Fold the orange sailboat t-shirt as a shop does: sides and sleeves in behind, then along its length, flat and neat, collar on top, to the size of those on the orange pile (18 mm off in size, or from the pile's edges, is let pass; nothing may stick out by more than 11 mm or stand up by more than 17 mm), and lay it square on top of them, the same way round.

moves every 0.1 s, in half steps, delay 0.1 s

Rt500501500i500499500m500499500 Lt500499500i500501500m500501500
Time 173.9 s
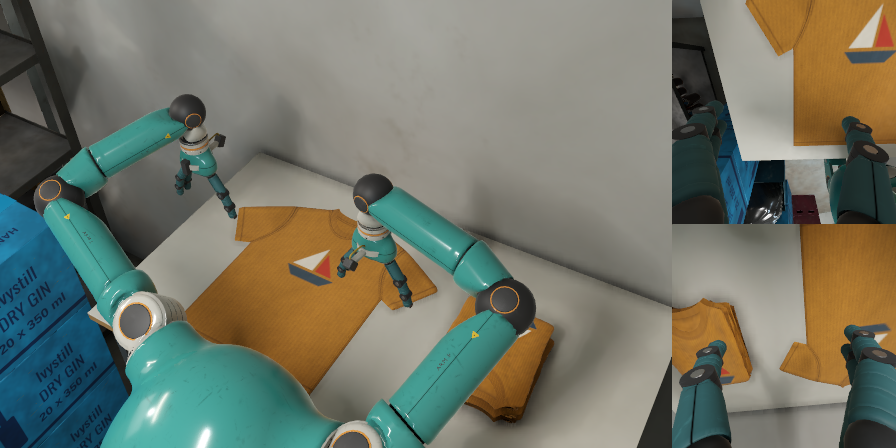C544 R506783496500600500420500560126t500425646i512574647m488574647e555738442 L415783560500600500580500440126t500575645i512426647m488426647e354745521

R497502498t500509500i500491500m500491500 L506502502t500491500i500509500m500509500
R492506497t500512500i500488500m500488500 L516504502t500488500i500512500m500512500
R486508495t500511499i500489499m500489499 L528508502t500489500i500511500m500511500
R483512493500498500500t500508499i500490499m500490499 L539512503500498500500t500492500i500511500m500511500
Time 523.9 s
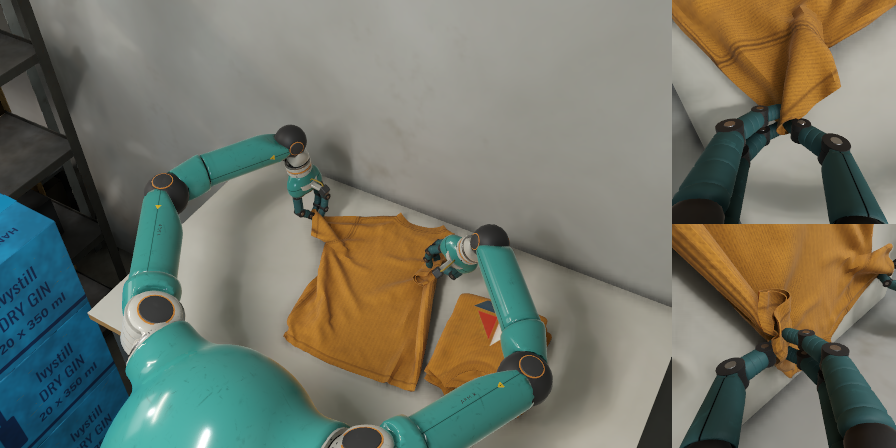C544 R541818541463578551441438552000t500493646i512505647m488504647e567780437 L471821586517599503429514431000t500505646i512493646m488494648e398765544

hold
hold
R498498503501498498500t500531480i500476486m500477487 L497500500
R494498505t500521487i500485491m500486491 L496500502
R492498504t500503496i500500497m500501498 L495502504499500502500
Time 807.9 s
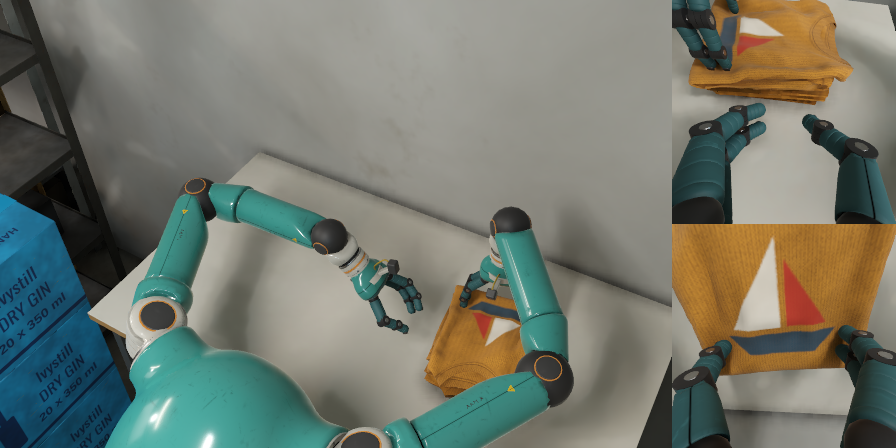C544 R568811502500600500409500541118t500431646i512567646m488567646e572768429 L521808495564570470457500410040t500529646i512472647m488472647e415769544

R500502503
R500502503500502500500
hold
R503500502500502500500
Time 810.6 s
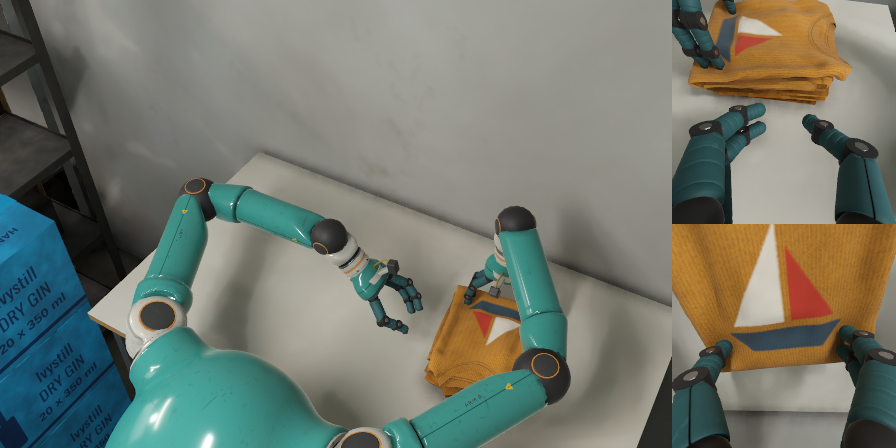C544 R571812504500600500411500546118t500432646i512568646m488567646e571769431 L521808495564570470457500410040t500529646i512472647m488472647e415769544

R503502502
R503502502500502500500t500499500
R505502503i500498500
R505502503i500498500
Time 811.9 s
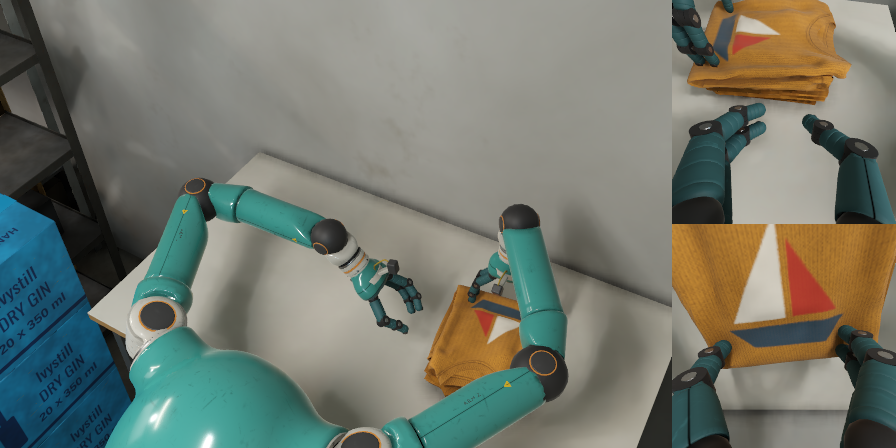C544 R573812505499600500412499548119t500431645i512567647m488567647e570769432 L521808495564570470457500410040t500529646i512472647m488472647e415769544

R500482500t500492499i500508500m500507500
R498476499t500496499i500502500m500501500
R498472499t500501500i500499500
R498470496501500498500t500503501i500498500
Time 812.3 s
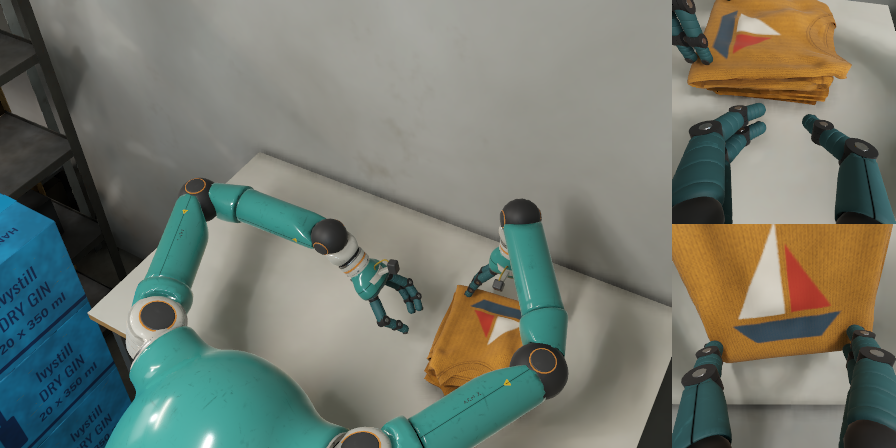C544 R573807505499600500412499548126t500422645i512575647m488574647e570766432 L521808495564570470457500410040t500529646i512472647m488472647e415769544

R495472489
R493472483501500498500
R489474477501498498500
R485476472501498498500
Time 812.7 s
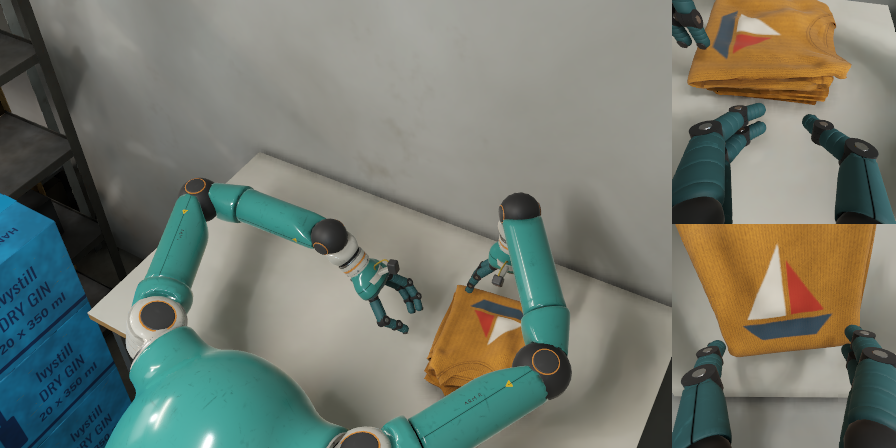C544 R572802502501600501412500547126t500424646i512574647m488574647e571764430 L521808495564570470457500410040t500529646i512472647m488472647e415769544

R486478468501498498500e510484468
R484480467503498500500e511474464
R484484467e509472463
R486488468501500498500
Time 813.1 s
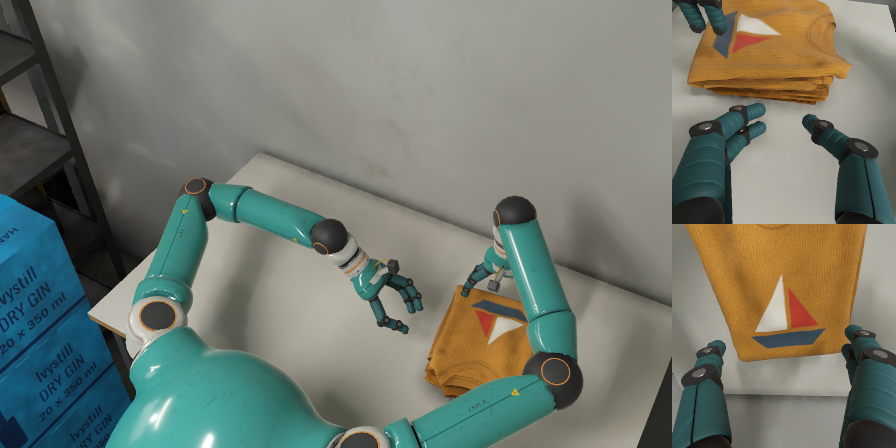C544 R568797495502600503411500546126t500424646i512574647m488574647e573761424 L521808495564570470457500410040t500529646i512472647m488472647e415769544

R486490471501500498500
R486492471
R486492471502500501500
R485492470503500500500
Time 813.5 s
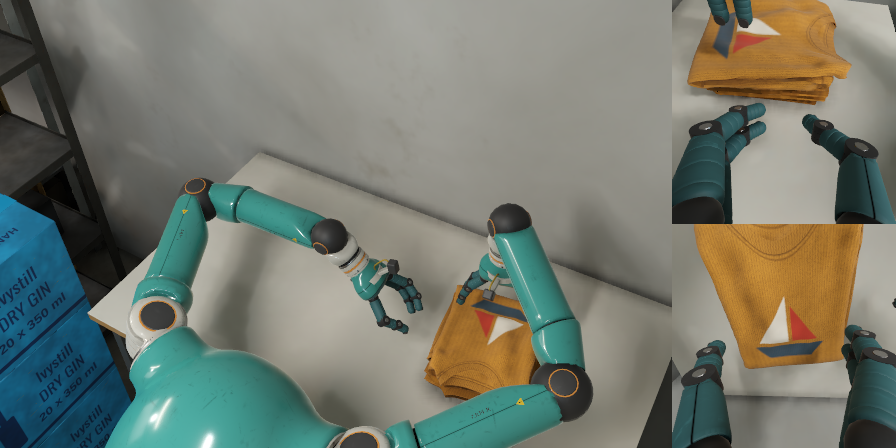C544 R565795489503600504411501546126t500424646i512574647m488574647e575758417 L521808495564570470457500410040t500529646i512472647m488472647e415769544

R486492468
R486494468
R486494468501500498500
R484494467
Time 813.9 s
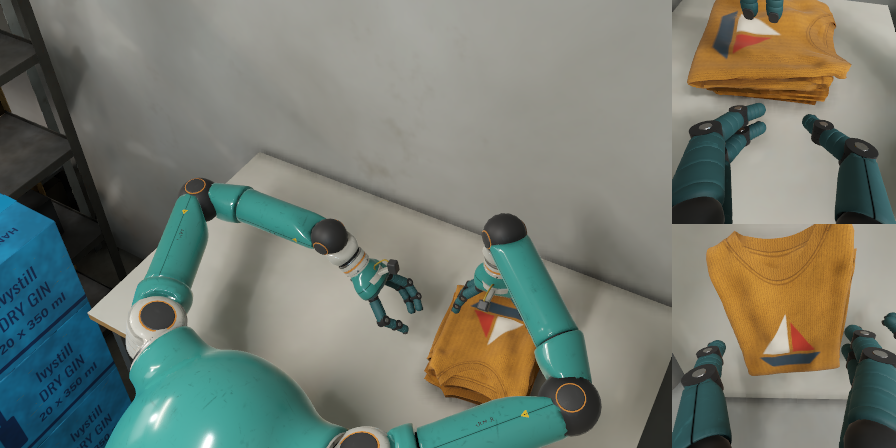C544 R562793481504600506411501546126t500424646i512574647m488574647e577757409 L521808495564570470457500410040t500529646i512472647m488472647e415769544

R484496467503500500500
R484496467
R486498471
R488500475500500500500
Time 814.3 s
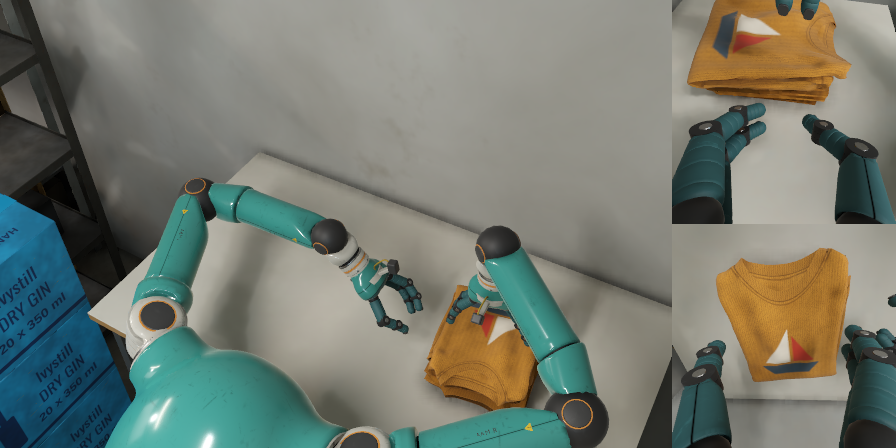C544 R559792475504600507411501546126t500424646i512574647m488574647e577757403 L521808495564570470457500410040t500529646i512472647m488472647e415769544

R491500481
R494498488
R496500495
hold
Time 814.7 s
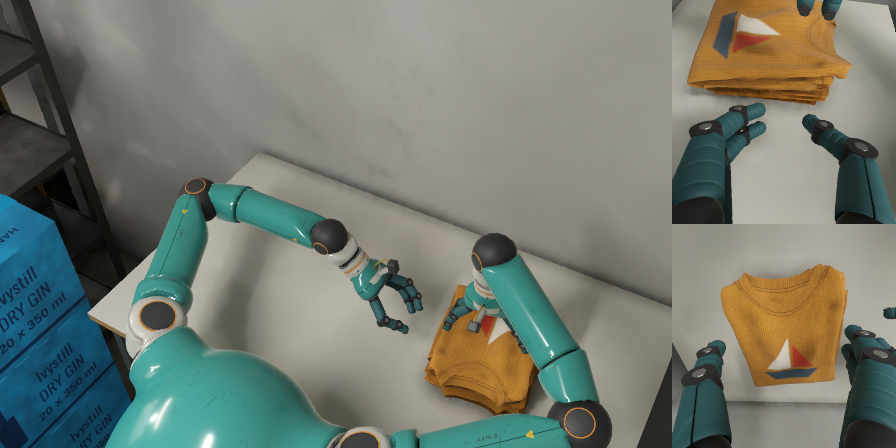C544 R557792471504600507411501546126t500424646i512574647m488574647e577756400 L521808495564570470457500410040t500529646i512472647m488472647e415769544

R500500500
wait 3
Re504518505
Re506528509
R500502500500500500500e506534512
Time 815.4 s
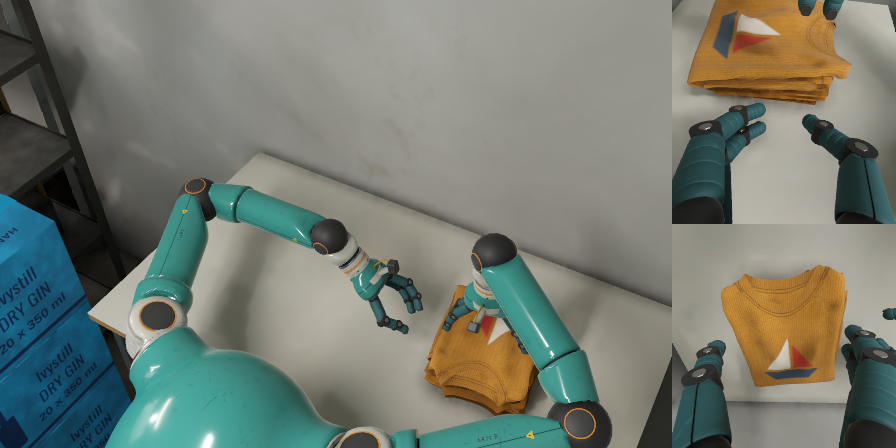C544 R557792471504600507411500546126t500424646i512574647m488574647e578760401 L521809495564570470457500410040t500529646i512472647m488472647e415769544

Re505534513
R500502497
R497500493501500498500e503516500
R494498488
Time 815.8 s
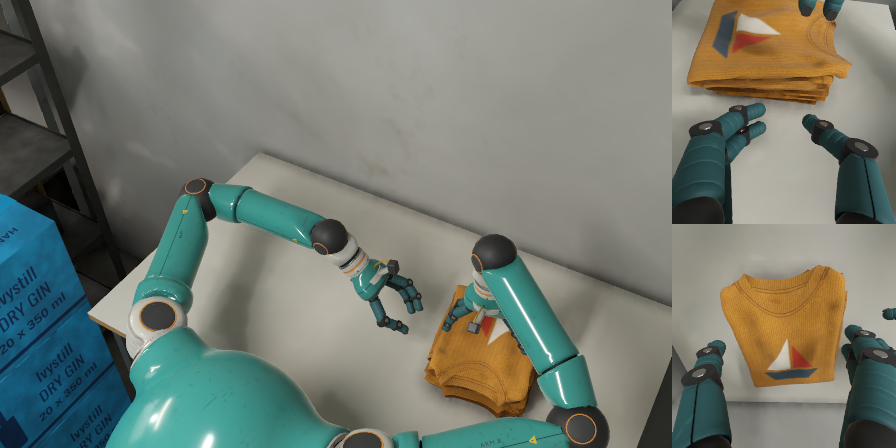C544 R557793471504600507411500546126t500424646i512574647m488574647e579764403 L521809495564570470457500410040t500529646i512472647m488472647e415769544

R492502484503500500500
R489502480503500500500
R487504476504498498500
R487506476504498498500
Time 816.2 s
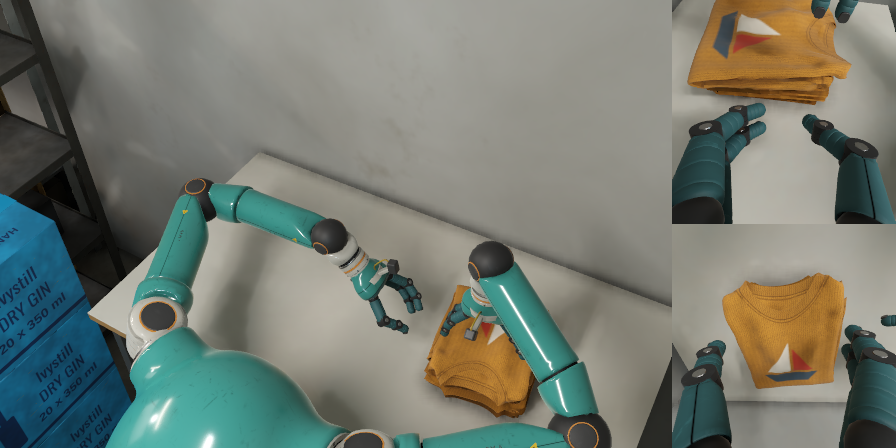C544 R555793467505599510411500546126t500424646i512574647m488574647e579765398 L521808495564570470457500410040t500529646i512472647m488472647e415769544

R487508476504500498500
R487508476
R487510476503500500500
R489512477506500499500
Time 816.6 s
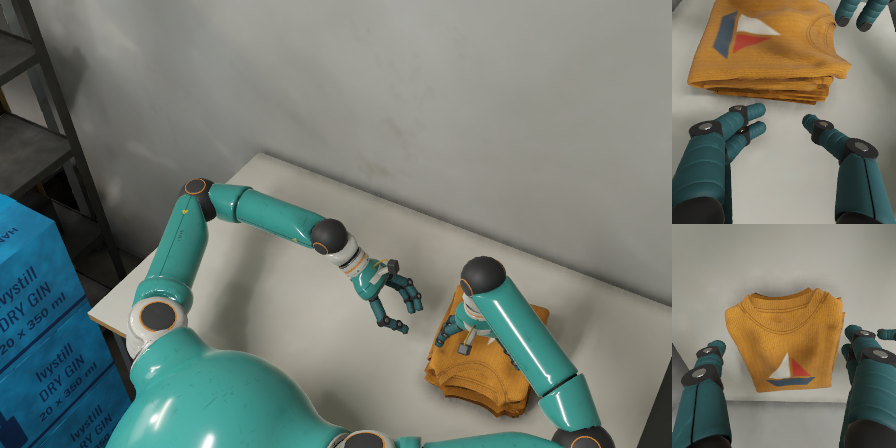C544 R552794463507599512411501546126t500424646i512574647m488574647e579764394 L521808495564570470457500410040t500529646i512472647m488472647e415769544

R489512480
R489510480504500498500
R491512481504500498500
R491514481504500498500
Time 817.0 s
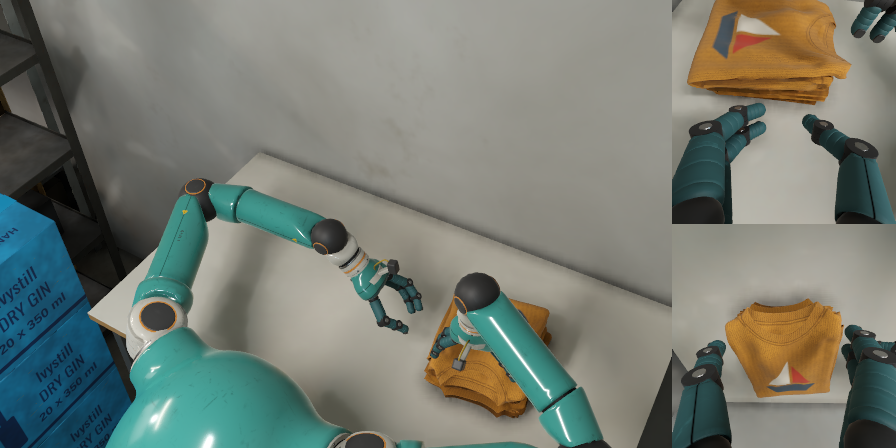C544 R550797458508598516411500546126t500424646i512574647m488574647e579764387 L521808495564570470457500410040t500529646i512472647m488472647e415769544

R492514484504498498500
R492514484506498499500
R493514485506500499500
R493516485507500497500
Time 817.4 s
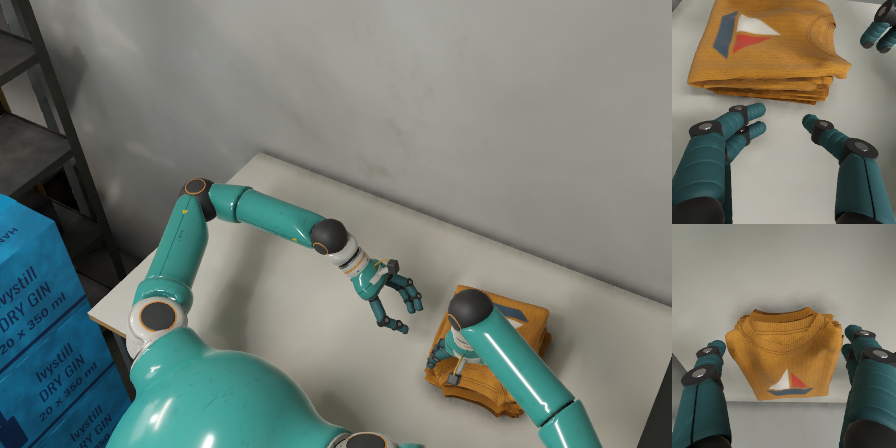C544 R548800454510597520411500545126t500424646i512574647m488574647e577762379 L521808495564570470457500410040t500529646i512472647m488472647e415769544

R493520485508500496500
R494522488508500496500
R495522489508500496500
R496522492507500497500e495506479
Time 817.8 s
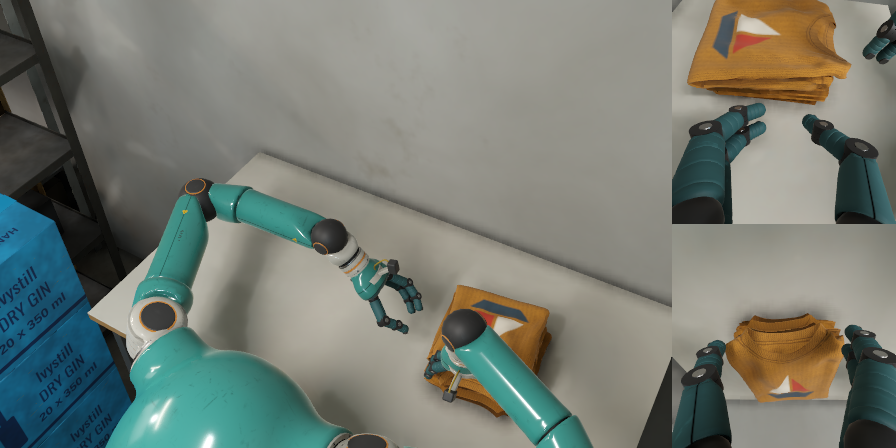C544 R547804452513596525411500545126t500424646i512574647m488574647e575760372 L521808495564570470457500410040t500529646i512472647m488472647e415769544

R496518492504500498500e507536493
R493512500502496497500e523592533 Le501498498
R496506502502496497500e528650568
R507506497503504500500e512658572
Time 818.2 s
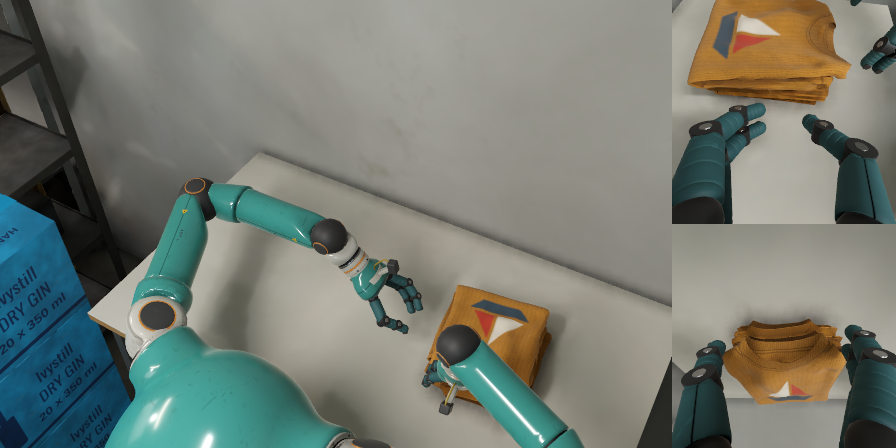C544 R546807451515595528410501544126t500424646i512574647m488574647e577769373 L521808495564570470457500410040t500529646i512472647m488472647e415769544

R509504494502506501500e501592537
R502500497e499526512
Le501490498
hold
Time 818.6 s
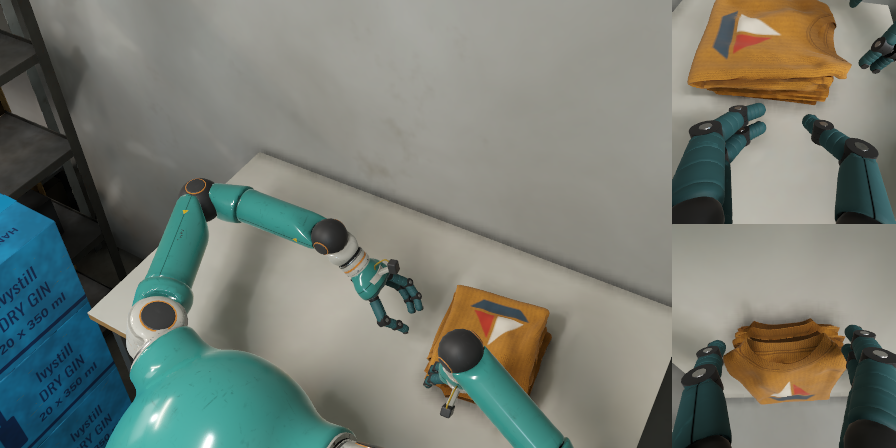C544 R546808450515594530411500545126t500424646i512574647m488574647e579790382 L521808495564570470457500410040t500529646i512472647m488472647e415769544

hold
hold
L499502502
L499504504500500497500
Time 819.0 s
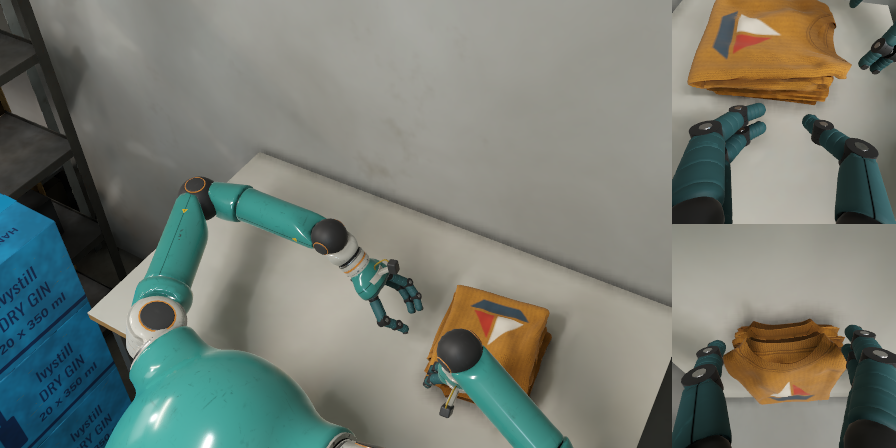C544 R546808450515594529411500545126t500424646i512574647m488574647e579790382 L521808495564570470457500410040t500529646i512472647m488472647e415768544

L500506507497500493500
L501506508494500491500
L503508510495500489500
L504508512495500487500
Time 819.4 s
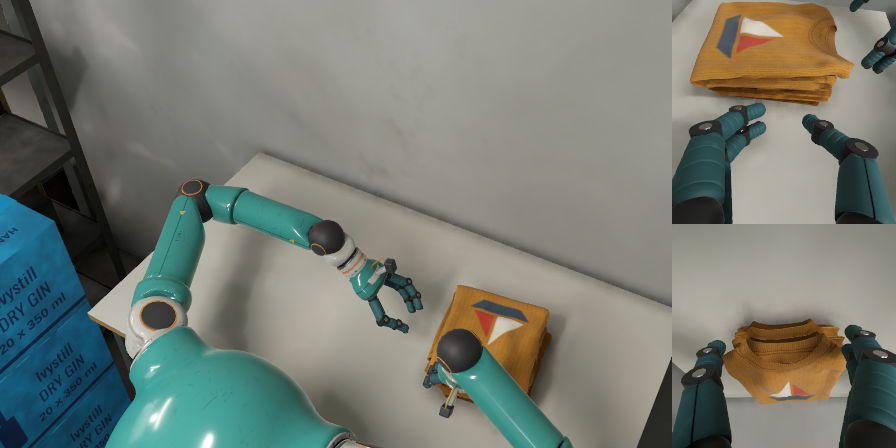C544 R546808450515594529411500545126t500424646i512574647m488574647e579790382 L521810496568566468457500409040t500529646i512472647m488472647e413770544

L504510512493500485500
L504510515493500485500
L504510515495500487500
L504510512494500488500
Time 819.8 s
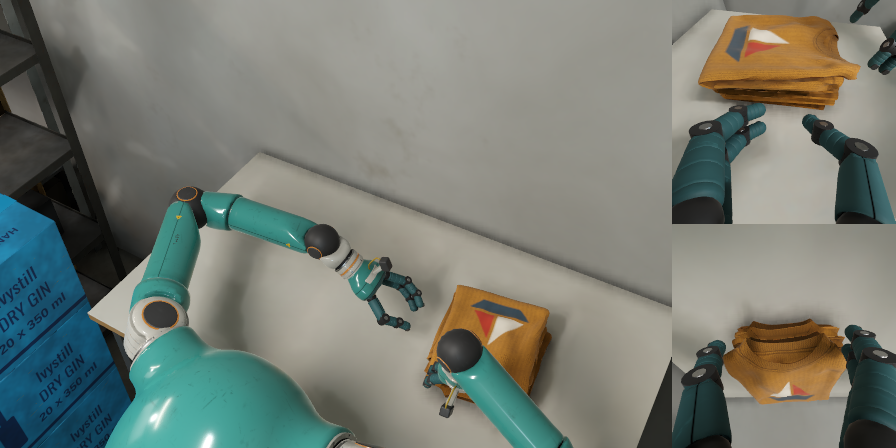C544 R546808450515594529411500545126t500424646i512574647m488574647e579790382 L523811499574557465458500409040t500529646i512472647m488472647e409775545

L504512512492500487500
L502512514493500485500
L502510514493500485500
L504510512493500485500
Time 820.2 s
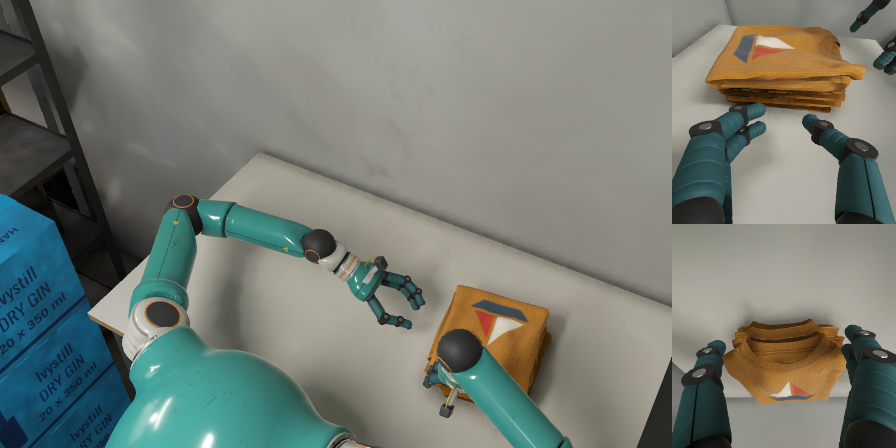C544 R546808450515594529411500545126t500424646i512574647m488574647e579790382 L523814502580548463457500410040t500529646i512472647m488472647e405781545

L504512512495500487500
L504512512495500487500
L505510513493500485500
L504510515493500485500
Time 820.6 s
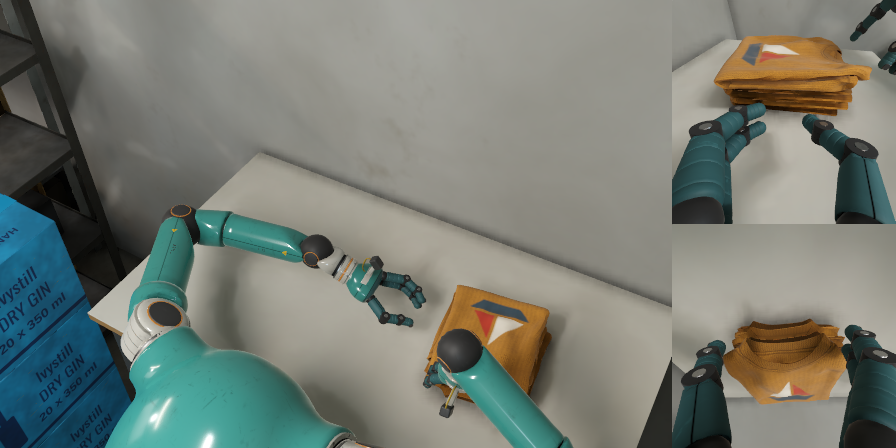C544 R546808450515594529411500545126t500424646i512574647m488574647e579790382 L524816505584537461457500409040t500529646i512472647m488472647e402788544

L504510512493500485500
L504512512494500488500
L503510510495500489500
L503508510495500489500
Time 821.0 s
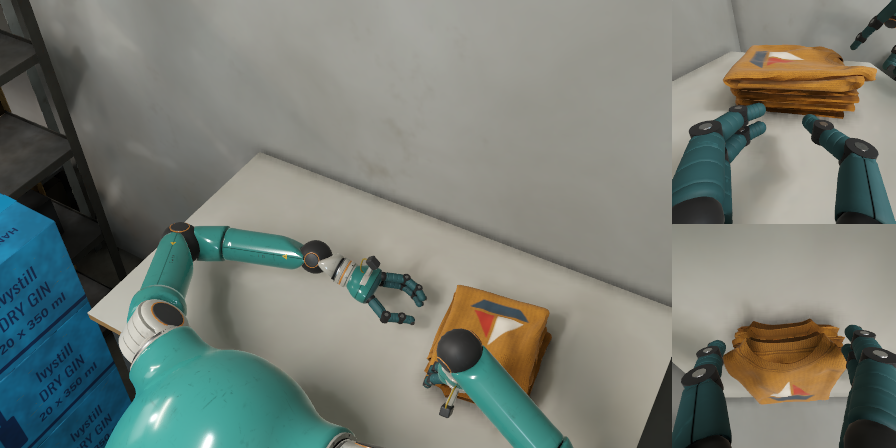C544 R546808450515594529411500545126t500424646i512574647m488574647e579790382 L525817508587527459458500409040t500529646i512472647m488472647e400799542

L501506508496500492500
L501504506
L500502503500498497500
hold
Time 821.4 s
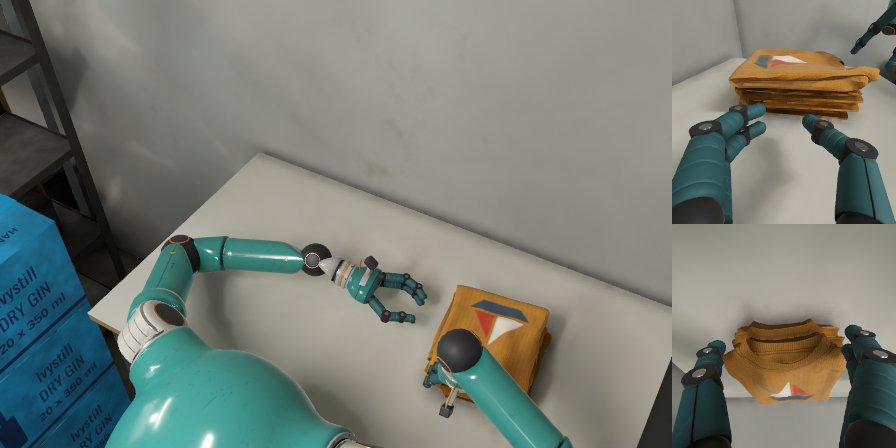C544 R546808450515594529411500545126t500424646i512574647m488574647e579790382 L526818509588522459458500409040t500529646i512472647m488472647e399806540

hold
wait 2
Rt500496498i500505498m500504498
Rt500487492i500514493m500514493
Rt500479484i500523486m500523486
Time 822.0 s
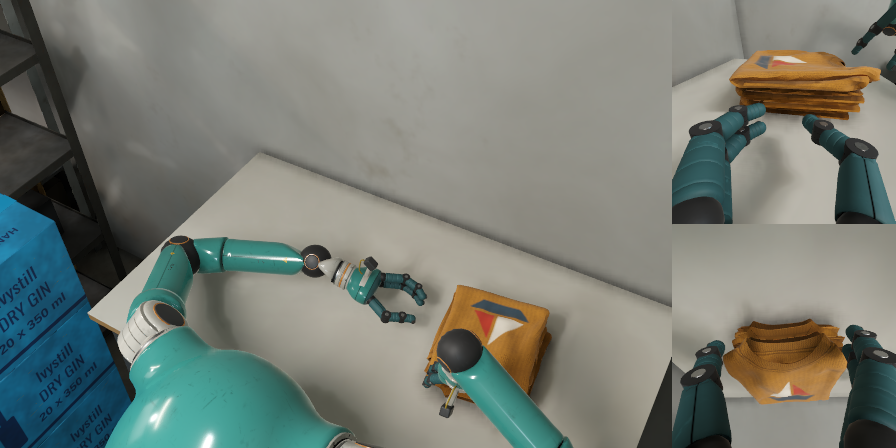C544 R546808450515594529411500545126t500420643i512579644m488579645e579790383 L526819509589521459458500409040t500529646i512472647m488472647e399807539

Rt500478482i500523484m500523484
Rt500485487m500516488
hold
hold
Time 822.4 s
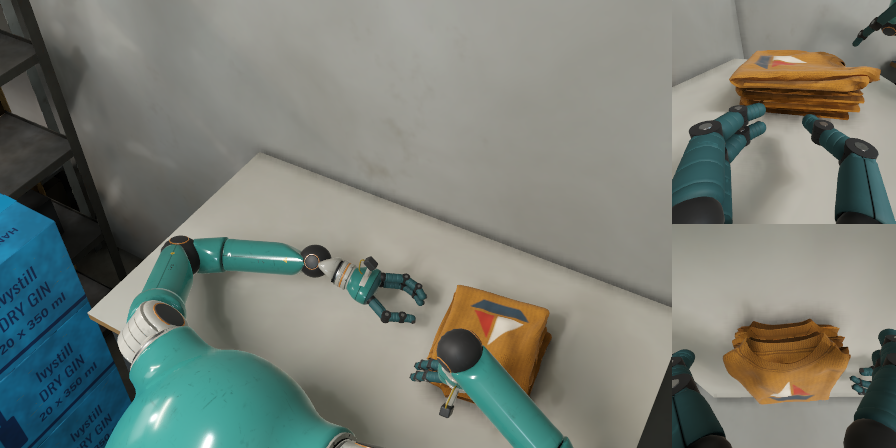C544 R546808450515594529411500545126t500399626i512601630m488601629e579790383 L526819509589521459458500409040t500529646i512472647m488472647e399807539

hold
R499496502499500502500t500504504i500495503m500495503
R500492503496500502500t500512510i500487508m500487508e502478504
R503486507493498503500t500512510i500487508m500487508e505466503
R503480510492498504500t500513510i500488508m500488508e505466511
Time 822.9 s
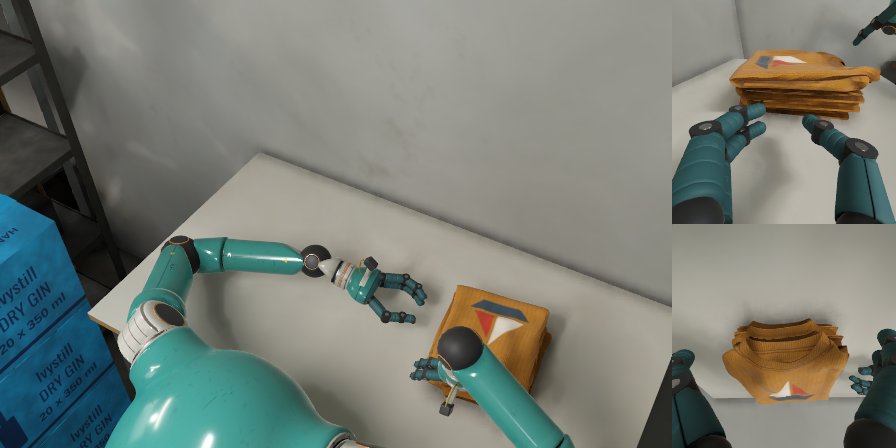C544 R546807450514595528411500545126t500402630i512596633m488597632e579788383 L526819509589521459458500409040t500529646i512472647m488472647e399807539

R505480513491498506500t500502502i500499500m500499500e503472520
R507482515489498505500t500508505i500494503m500494503e504474522
R507486515488498504500t500503502i500497502m500496503e504482530
R506490516489500505500t500508504i500494503m500493503e502484528
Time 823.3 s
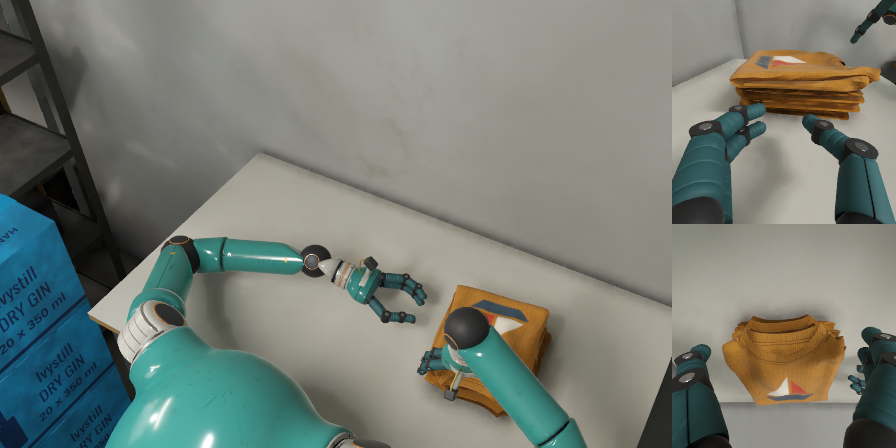C544 R547803453510597520410500544126t500414639i512585639m488586638e580781388 L526819509589521459458500409040t500529646i512472647m488472647e399807539

R506496519488500506500t500519507i500486506m500485506e503486524
R508500520489498505500t500501501i500501500m500499501e502492526
R509502521489498505500t500507503i500495502m500495503e500494527
R509502521491500506500t500490496i500506498m500506498e500496524
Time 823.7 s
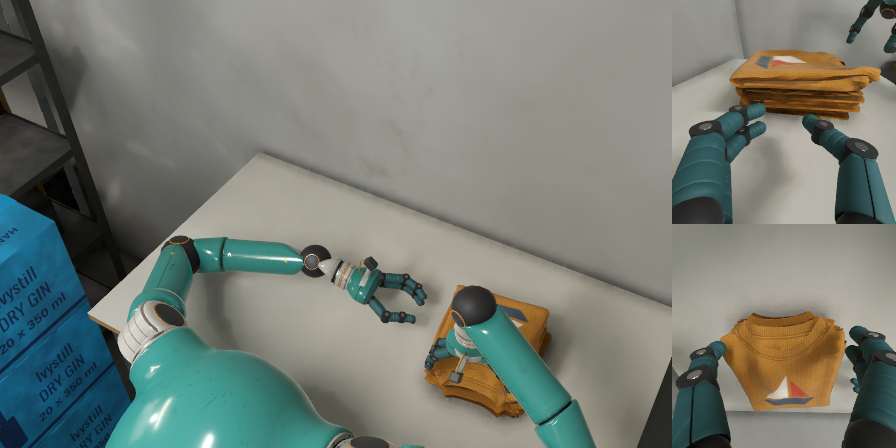C544 R549802457506599513410500543126t500426644i512577643m488577643e580779393 L526819509589521459458500409040t500529646i512472647m488472647e399807539

R511502523491500506500e499494526
R511504523489498505500e500494524
R509504521490498503500e499490522
R509506519493500503500e498492520
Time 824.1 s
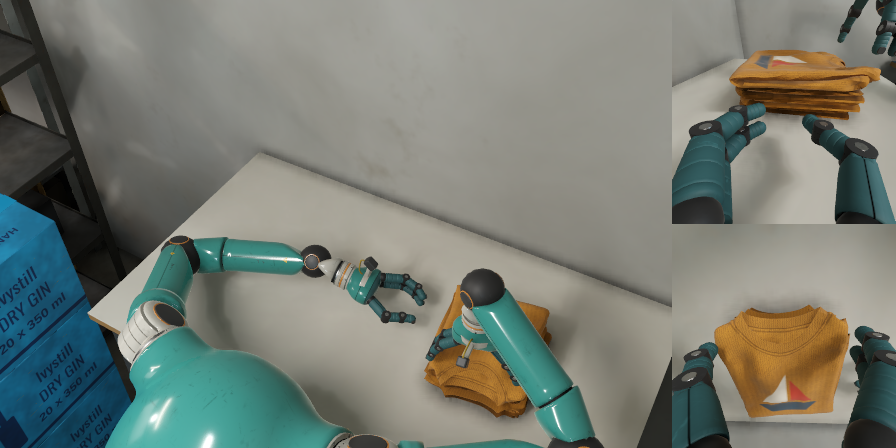C544 R551803462502600504409500542126t500417640i512583641m488582641e580777400 L526819509589521459458500409040t500529646i512472647m488472647e399807540

R508506516493500503500e498494516
R506504512e500492507
hold
R500500500500500500500
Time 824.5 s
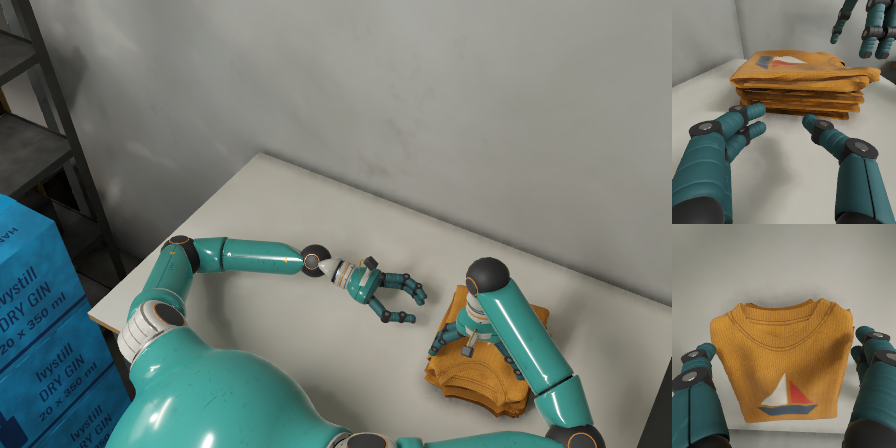C544 R553804465500600500409500542126t500416640i512583641m488582641e580776402 L526819509589521459458500409040t500529646i512472647m488472647e399807540

hold
hold
R500502503
R502504504e501494496
R504508505e500486493
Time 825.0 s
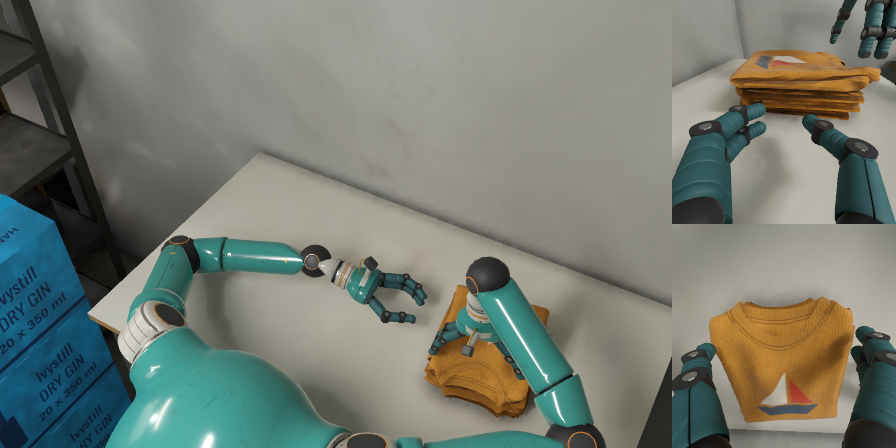C544 R553804465500600500409500542126t500416640i512583641m488582641e580776402 L526818509589521459458500409040t500529646i512472647m488472647e399807540

R504508508e500486497
R504510508e499490502
R503510507e501494496
R502510504e500492497
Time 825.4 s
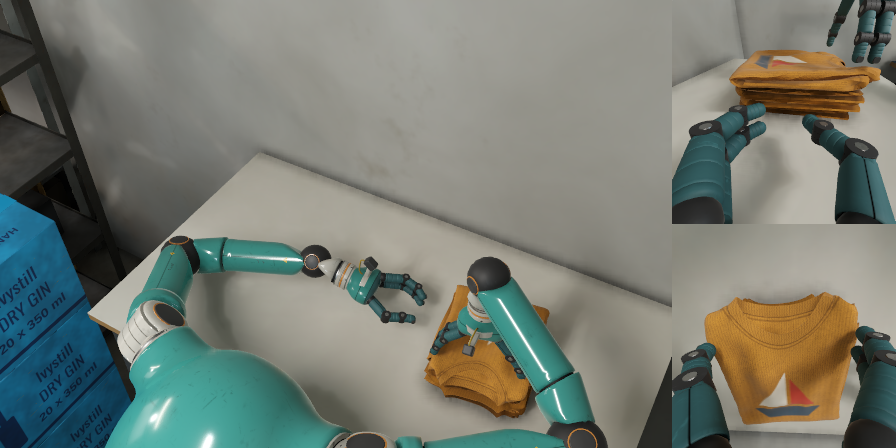C544 R553806466500600500409500542126t500416640i512583641m488582641e580773401 L526819509589521459458500409040t500529646i512472647m488472647e399807539

R502510501e500490493
R500512500e500492493
R500512500e500492493
R500512500e500492493
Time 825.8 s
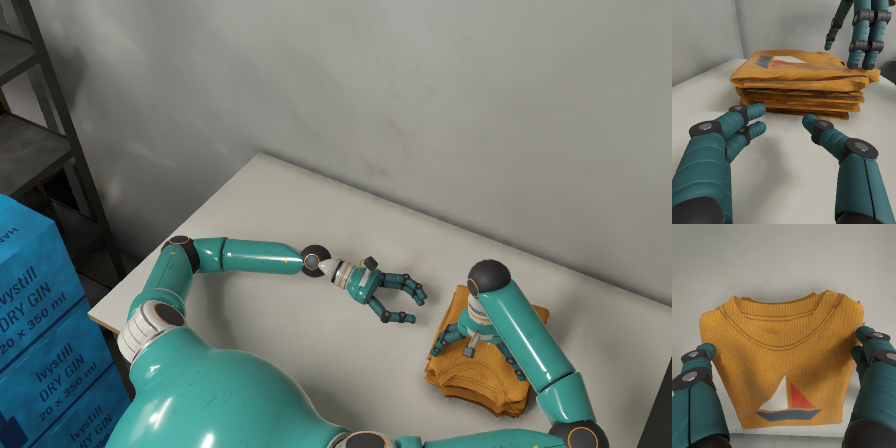C544 R554809467500600500409500542126t500416640i512583641m488582641e580771400 L526818509589521459458500409040t500529646i512472647m488472647e399807539

R500510500e500494497
R503508500e500498497
R501510498e501502496
R500512500
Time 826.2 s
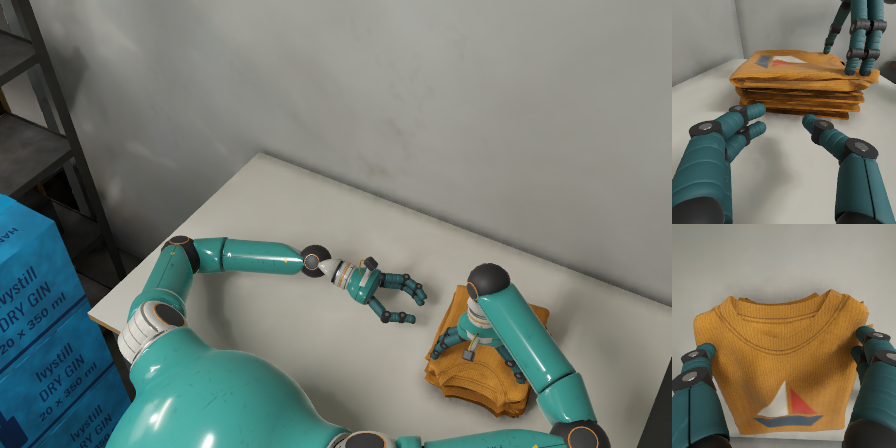C544 R554811467500600500409500542126t500416640i512583641m488582641e580770399 L526818509589521459458500409040t500529646i512472647m488472647e399807539

R500512500
R503510500
R503510500
R501508498
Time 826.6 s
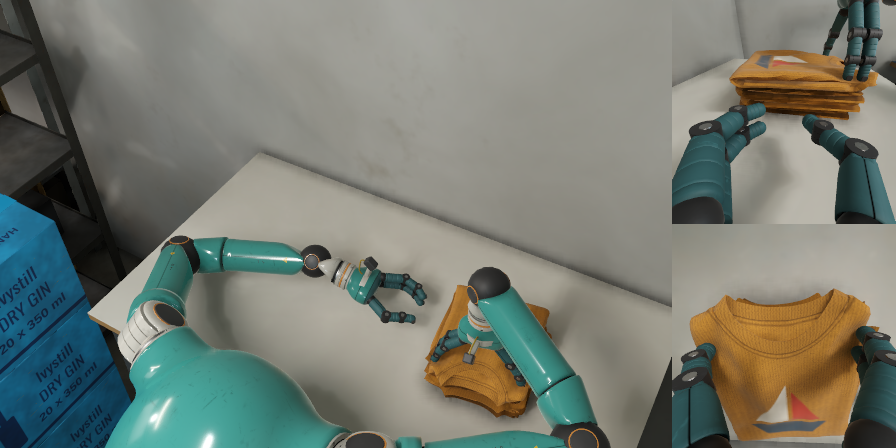C544 R554813467500600500409500542126t500416640i512583641m488583641e580771398 L526819509589521459458500409040t500529646i512472647m488472647e399807539

R501508498
Ri500499501
Rm500499501
Ri500498501
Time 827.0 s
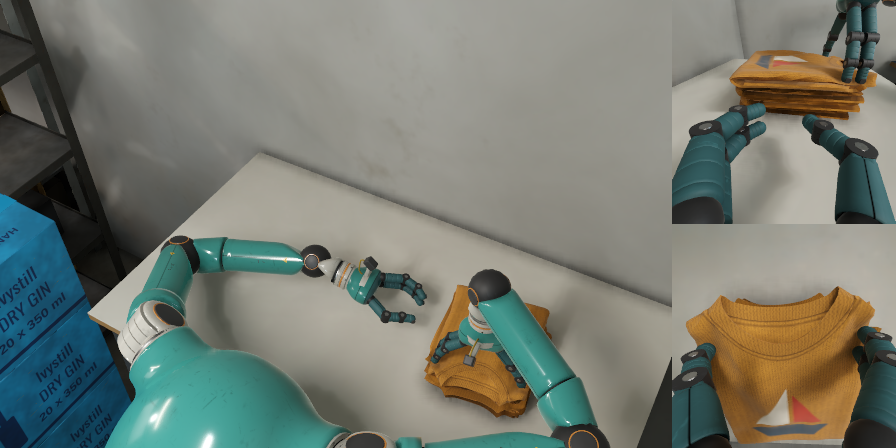C544 R554814467500600501409500542126t500416640i512584641m488584641e580771398 L526818509589521459458500409040t500529646i512472647m488472647e399807539

hold
Ri500497501
Rm500498501
Rt500501501
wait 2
Ri500497502m500498502
hold
Rt500501500
Rm500497501
R500508500
hold
R501508498
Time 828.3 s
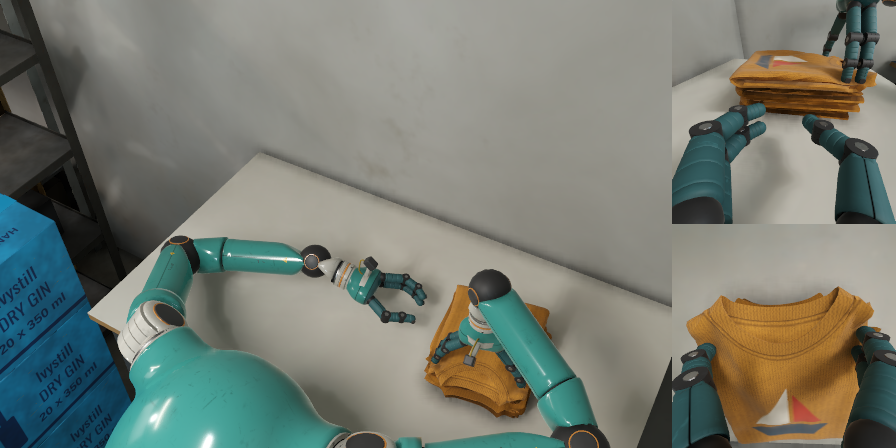C544 R554814467500600501409499542126t500416640i512583641m488583641e580772398 L526818509589521459458500409040t500529646i512472647m488472647e399807539

R501508498
Rm500497501
hold
hold
Rt500502501
hold
Ri500496502
hold
Rt500502502
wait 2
R501504498497500500500m500497502
R501500498
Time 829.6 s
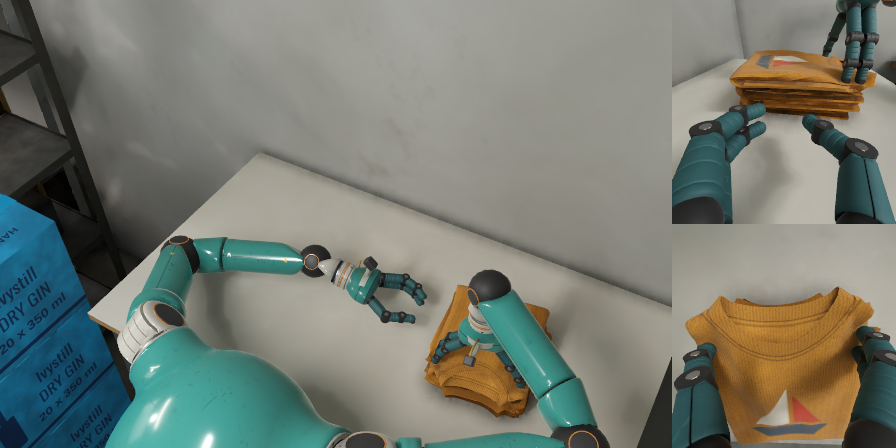C544 R554814467500600501409500542126t500416641i512583641m488583641e580772398 L526818509589521459458500409040t500529646i512472647m488472647e399807539

R501492498
R498484499t500501500
R498480499498500499500
R500478500t500499499i500501499m500501499
